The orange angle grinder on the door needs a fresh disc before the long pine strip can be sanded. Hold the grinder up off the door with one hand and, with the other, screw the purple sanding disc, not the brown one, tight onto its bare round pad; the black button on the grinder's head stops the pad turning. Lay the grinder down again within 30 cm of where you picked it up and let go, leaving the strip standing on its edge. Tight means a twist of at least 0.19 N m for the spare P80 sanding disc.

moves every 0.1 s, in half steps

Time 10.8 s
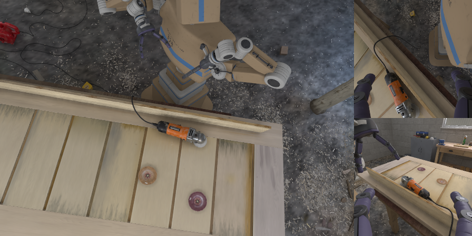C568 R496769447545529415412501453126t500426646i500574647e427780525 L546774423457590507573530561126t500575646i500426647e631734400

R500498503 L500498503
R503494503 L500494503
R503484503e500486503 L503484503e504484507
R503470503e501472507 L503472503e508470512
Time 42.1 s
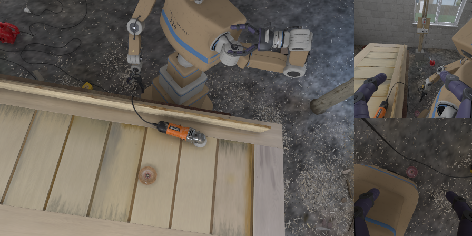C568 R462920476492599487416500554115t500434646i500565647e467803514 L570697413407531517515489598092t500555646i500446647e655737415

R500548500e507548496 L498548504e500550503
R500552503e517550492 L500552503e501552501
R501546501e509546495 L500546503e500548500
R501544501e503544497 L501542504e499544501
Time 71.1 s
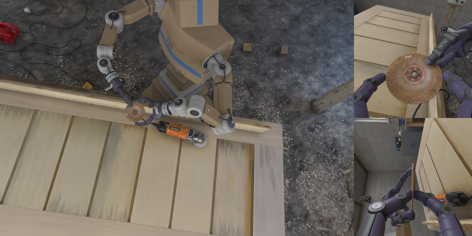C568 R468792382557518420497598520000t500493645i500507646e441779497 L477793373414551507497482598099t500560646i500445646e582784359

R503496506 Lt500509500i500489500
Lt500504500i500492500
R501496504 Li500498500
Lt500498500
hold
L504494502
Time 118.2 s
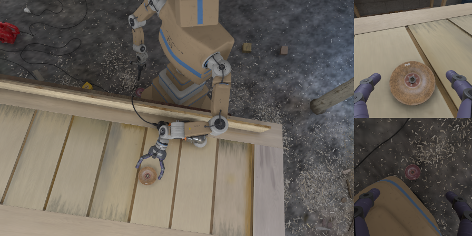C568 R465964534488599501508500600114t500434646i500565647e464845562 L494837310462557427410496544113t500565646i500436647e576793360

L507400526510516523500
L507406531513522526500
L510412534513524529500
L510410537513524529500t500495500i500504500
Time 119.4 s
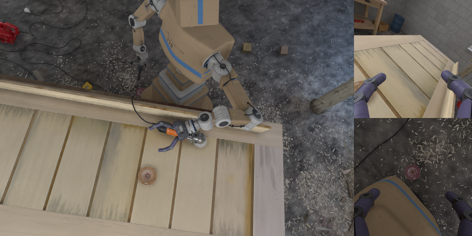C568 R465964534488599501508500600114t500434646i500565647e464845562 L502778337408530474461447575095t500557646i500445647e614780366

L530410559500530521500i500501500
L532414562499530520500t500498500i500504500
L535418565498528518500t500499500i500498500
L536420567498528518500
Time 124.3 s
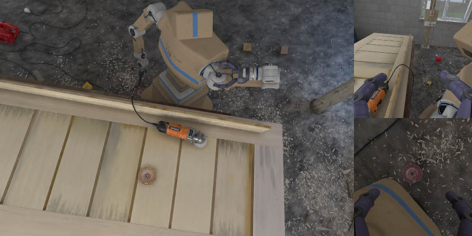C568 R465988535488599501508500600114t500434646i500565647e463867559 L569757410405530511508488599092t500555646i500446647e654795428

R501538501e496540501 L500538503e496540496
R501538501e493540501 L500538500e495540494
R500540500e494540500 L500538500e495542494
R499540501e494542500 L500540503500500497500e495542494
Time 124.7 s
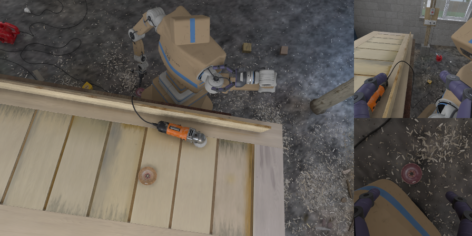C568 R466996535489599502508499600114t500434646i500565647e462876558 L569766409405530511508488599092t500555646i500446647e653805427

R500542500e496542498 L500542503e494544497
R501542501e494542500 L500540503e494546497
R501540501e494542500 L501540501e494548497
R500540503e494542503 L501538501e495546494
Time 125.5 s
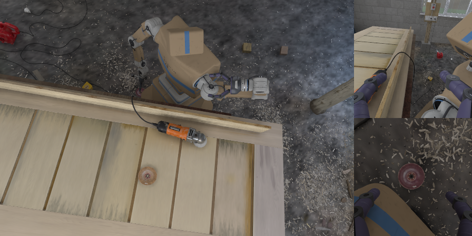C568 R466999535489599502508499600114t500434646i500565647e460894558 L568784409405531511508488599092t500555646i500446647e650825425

R500540500e494542500 L501538501e493546493
R500540500e493542498 L501538501e493546495
R500542500e493544498 L501540501e493548495
R500542500e493544498 L503540503e492550494
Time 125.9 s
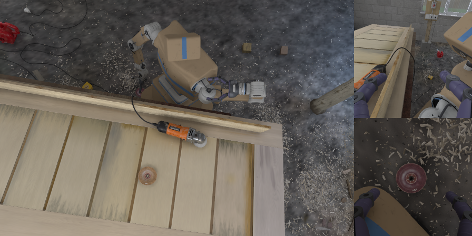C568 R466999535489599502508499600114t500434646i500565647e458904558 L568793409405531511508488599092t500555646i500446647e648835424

R500542500e494544500 L501542504e492550494
R499542499e494544500 L501542504e492552494
R497536497499500501500e490540501 L503536503e493546493
R497528500e486536505 L503528503499500501500e491540490
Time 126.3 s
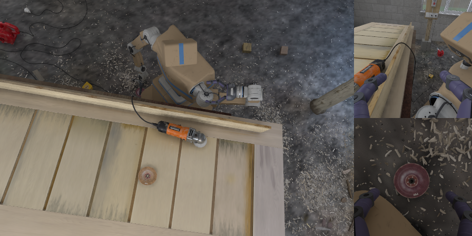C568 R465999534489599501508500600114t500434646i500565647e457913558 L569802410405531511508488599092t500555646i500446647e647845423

R499520501e488526505 L503520503e493530493
R499512499e493516501 L503512503e496518496
R497504497 Le499506499
L503500503
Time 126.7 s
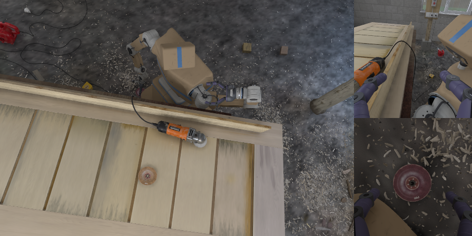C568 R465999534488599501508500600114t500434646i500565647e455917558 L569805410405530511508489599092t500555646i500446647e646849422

hold
hold
hold
R501502501
R500506500
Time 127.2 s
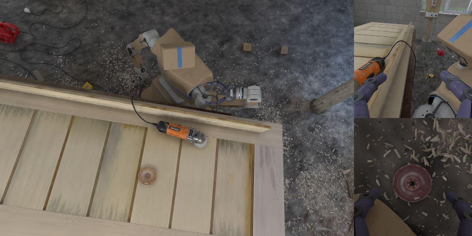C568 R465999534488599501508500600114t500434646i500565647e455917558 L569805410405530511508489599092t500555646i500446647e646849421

R500510500
R500510500
R501510501499500501500
R500510500
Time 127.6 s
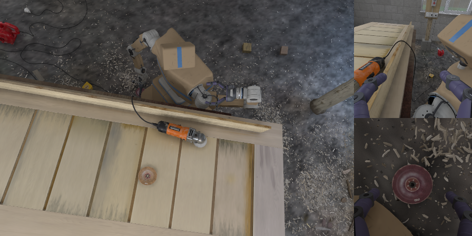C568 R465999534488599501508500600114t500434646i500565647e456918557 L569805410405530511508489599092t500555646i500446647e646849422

R500510500
R500508500
R500508500
R500510500
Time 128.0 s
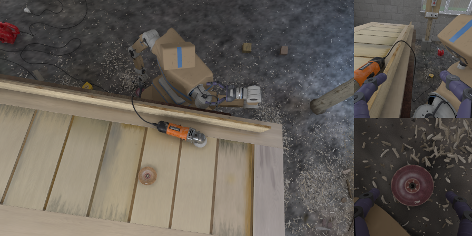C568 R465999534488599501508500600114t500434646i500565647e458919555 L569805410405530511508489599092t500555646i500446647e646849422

R500510500
R500510500
R500510500
R501508499
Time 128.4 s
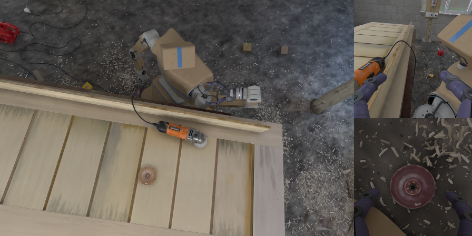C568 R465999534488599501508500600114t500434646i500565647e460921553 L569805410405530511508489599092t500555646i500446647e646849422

R500508500
R499510501
R500510500
R500508500
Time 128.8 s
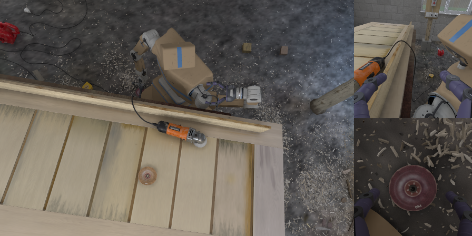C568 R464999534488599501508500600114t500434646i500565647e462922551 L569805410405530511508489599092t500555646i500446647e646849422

R500508500
R500510500
R500510500
R500508500
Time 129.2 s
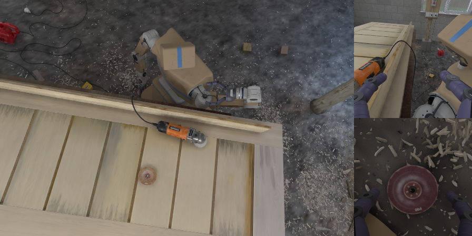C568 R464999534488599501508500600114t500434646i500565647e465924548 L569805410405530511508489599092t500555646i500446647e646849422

R501508499
R500510500
R500508500 L500498503
R500506500
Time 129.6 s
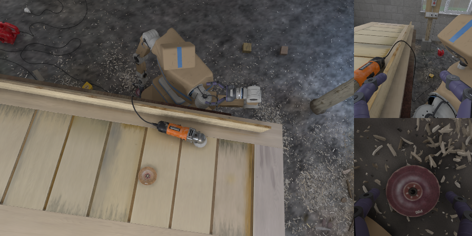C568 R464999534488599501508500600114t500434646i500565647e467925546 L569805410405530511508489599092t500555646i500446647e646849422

R500504500
R500504500
R500504500
R500504500
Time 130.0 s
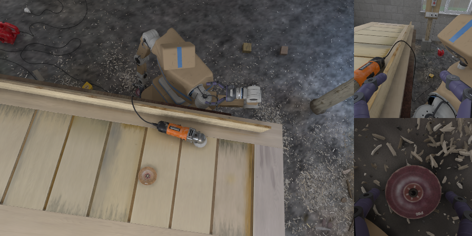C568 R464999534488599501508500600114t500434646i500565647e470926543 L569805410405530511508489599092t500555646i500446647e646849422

R501504501
R501504501
R500498500
hold
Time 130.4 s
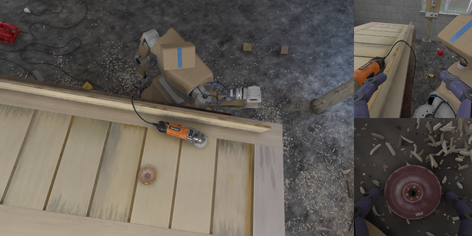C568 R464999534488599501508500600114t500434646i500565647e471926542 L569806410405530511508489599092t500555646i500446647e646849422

hold
hold
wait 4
R501500501
hold
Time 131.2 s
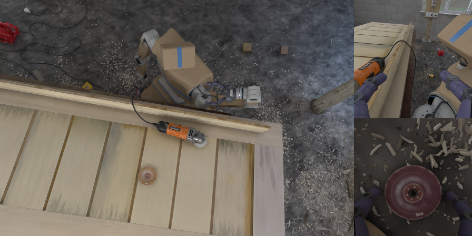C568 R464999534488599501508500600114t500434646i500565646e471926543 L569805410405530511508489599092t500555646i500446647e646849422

Rt500505500i500495500
R500500500i500495500
hold
Rt500504500i500493500
Rt500504500i500493501
Rt500500501i500493501
Rt500498500i500492501
hold
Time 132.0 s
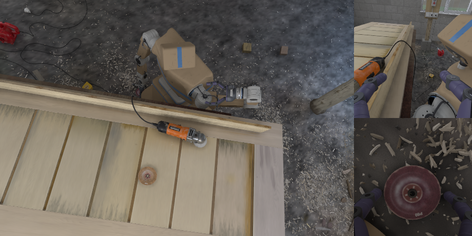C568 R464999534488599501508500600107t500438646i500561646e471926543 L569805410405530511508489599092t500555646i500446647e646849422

R500498497i500493501
Rt500499500i500493501
Ri500493501
hold
Ri500494500
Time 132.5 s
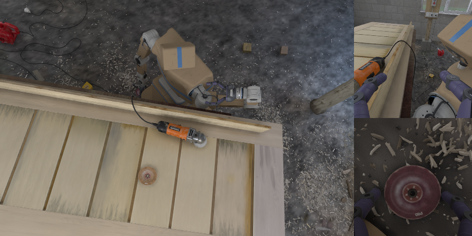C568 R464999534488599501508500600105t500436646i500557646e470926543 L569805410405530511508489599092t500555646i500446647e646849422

Ri500494500
Ri500494500
Ri500493501
Ri500493501
Ri500493501
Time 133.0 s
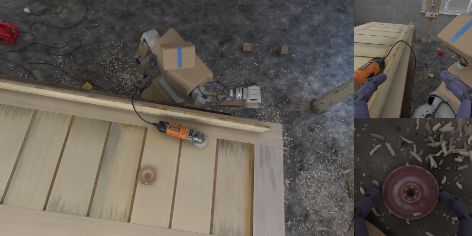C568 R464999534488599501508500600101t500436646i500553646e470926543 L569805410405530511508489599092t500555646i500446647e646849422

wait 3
Rt500504500i500498500
Rt500508501i500492501
Rt500511501i500487501
hold
Ri500486501
hold
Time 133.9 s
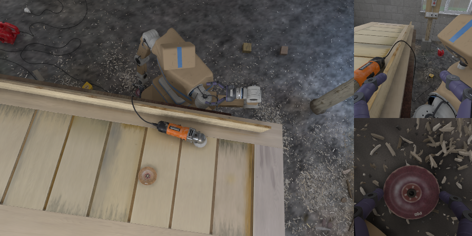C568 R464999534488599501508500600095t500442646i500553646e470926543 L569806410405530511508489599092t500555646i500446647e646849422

hold
Ri500486500
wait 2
R500498500
R500496500
R500494500
R500490500i500489501
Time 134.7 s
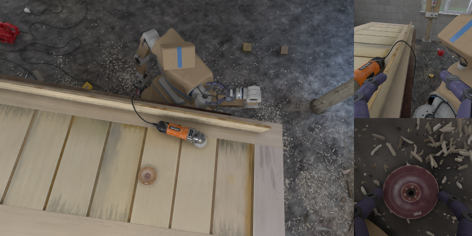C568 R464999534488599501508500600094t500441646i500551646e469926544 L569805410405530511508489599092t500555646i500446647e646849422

R500486500
R500480500
R499470501
R497458503t500507500i500491499
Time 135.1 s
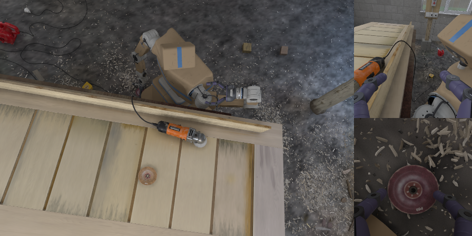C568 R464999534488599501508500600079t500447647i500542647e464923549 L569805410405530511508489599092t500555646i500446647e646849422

R493440501t500508500i500491499
R492440500t500502499i500495499
R493468498t500502499i500495500
R499490499t500503499i500495500
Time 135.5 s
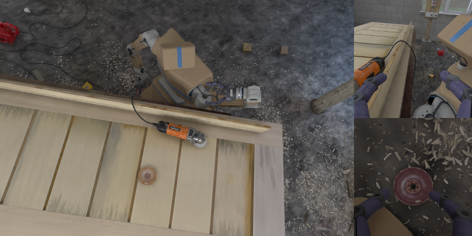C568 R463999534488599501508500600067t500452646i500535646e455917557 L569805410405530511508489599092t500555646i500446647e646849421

Rt500505500
Rt500505500i500495500
Rt500505500i500495500
Rt500505500i500495500
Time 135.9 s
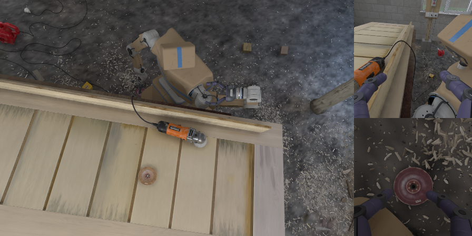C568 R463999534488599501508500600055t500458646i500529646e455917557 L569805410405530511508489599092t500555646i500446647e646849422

Rt500505500i500495500
Rt500505500i500495500
Rt500505500i500496500
Rt500505500i500496500
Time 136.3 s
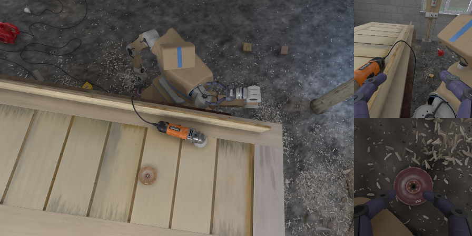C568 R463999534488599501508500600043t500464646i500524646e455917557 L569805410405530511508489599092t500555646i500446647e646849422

Rt500505500i500496500
Rt500505500i500496500
Rt500505500i500496500
Rt500505500i500496500
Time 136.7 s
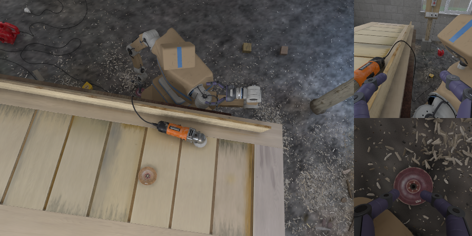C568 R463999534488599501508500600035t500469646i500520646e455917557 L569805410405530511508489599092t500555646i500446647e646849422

Rt500505500i500496500
Rt500505500i500496500
Rt500505500i500496500
Rt500505500i500496500
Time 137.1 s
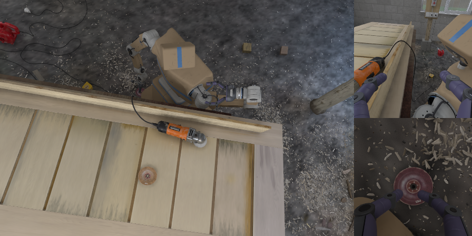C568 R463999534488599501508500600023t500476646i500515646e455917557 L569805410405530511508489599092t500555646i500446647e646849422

Rt500505500i500496500
Rt500505500i500501500
Rt500505500
Rt500505500
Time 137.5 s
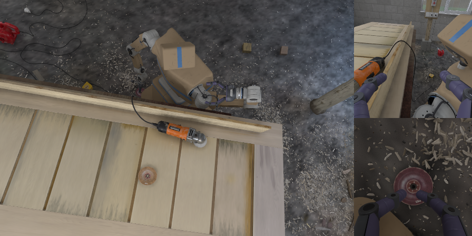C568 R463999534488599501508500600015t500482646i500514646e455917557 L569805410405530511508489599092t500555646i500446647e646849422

Rt500505500
Rt500505500
Rt500505500
Rt500505500
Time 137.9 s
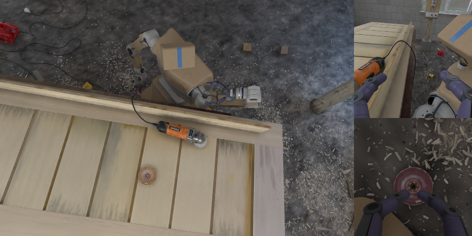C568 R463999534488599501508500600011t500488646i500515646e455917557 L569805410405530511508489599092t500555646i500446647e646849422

Rt500505500
Rt500505500
Rt500503500
Rt500503498i500494498
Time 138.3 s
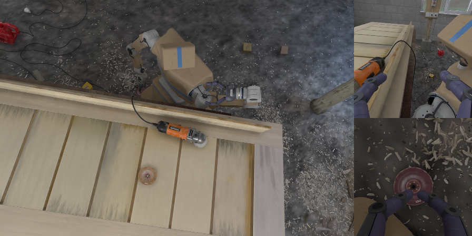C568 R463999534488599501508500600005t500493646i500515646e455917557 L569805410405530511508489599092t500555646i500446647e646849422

Rt500492500i500499500
Rt500479500i500512500
Rt500468501i500526501
Rt500463500i500536500
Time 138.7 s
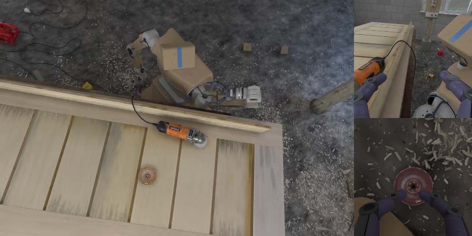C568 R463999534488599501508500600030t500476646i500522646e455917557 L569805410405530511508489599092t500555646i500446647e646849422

Rt500462500i500540500
Rt500471500i500531500
hold
Ri500508499
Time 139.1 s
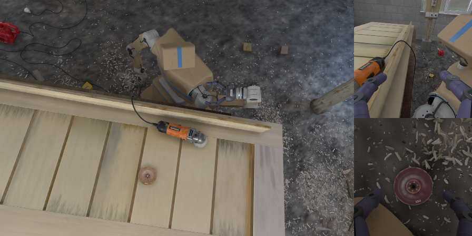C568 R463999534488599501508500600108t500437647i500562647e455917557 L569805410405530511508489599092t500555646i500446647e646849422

hold
hold
hold
hold
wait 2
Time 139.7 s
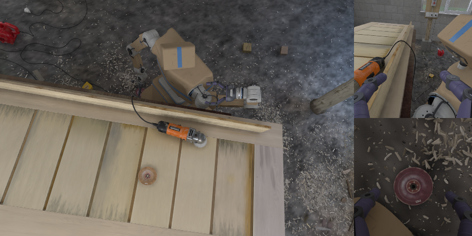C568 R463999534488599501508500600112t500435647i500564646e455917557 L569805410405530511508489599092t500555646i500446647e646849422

R500502500
R503512500501500501500
R506524500501500504500
R507532502501500504500
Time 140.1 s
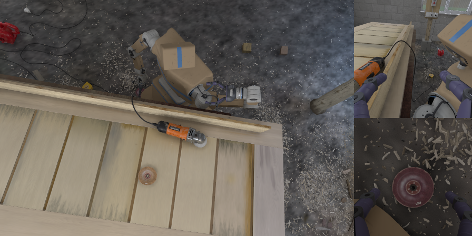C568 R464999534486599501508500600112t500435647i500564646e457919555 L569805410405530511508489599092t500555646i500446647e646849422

R507536502501502504500
R504534502503502503500
R503530500
R500522500
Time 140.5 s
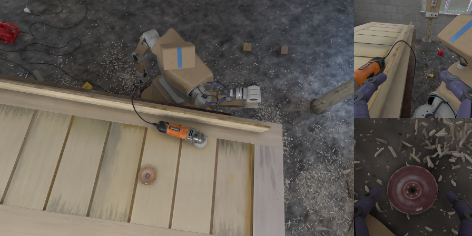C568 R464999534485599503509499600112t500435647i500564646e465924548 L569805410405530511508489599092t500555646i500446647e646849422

R500516500
R500510500
R501508499
R500504500
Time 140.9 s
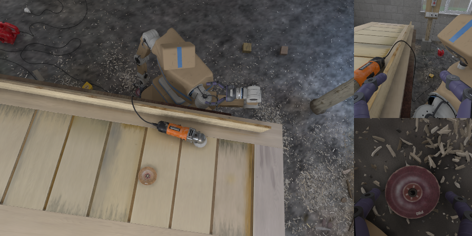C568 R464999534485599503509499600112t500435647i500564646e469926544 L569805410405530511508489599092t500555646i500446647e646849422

hold
hold
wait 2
R500500500
R500502500
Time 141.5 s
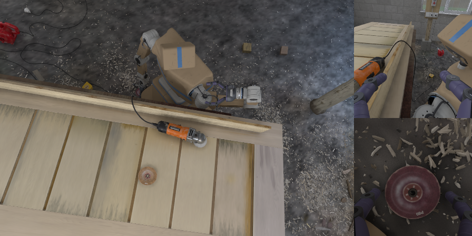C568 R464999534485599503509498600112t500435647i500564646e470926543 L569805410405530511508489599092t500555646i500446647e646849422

hold
R500500500
R500502500
R500502500
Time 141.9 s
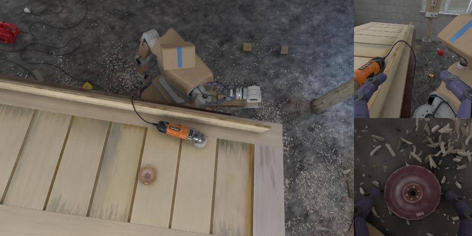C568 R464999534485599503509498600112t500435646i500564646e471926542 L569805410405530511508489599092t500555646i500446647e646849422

R500502500
hold
hold
Rt500501499
hold
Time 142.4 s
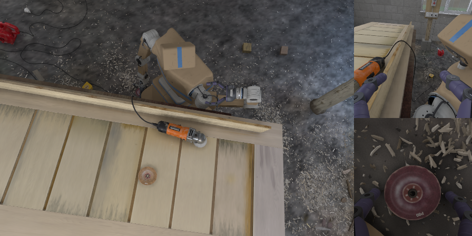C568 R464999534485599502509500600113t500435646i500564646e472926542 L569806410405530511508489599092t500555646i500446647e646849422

R500500500500498500500
hold
Rt500500501
Ri500499501
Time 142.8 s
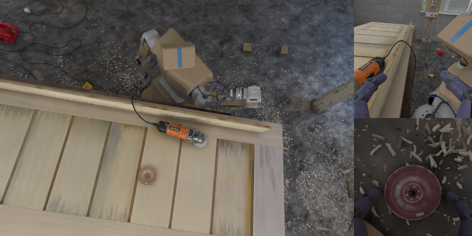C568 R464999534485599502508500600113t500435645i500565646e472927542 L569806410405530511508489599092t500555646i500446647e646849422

Rt500505501i500494501
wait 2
Ri500494500
hold
Rt500503501i500494501
Rt500500501i500493501
Ri500493501
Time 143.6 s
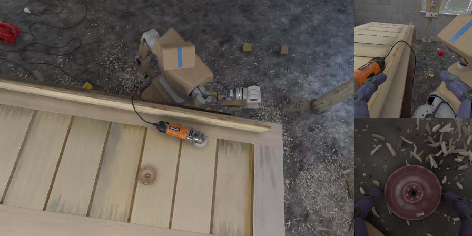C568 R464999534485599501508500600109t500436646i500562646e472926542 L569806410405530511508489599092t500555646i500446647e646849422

hold
R499502499t500501500i500493501
R499500499
Ri500493501
